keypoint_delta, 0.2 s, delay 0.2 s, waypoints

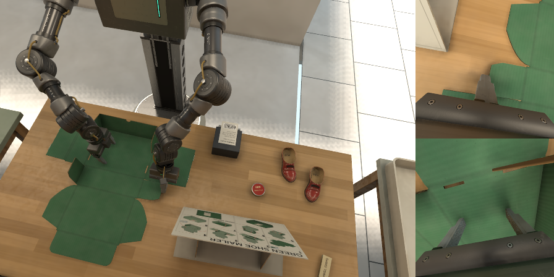R -387 1128 517, 13 99 -3, 23 0 97, 90. L -128 1118 345, -8 90 -43, -98 1 21, 0. Base. Camera 1144, 4 88 47, 100 -5 0

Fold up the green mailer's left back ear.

R499512500503500500502501500 L474449503497500501497501501 B500500500
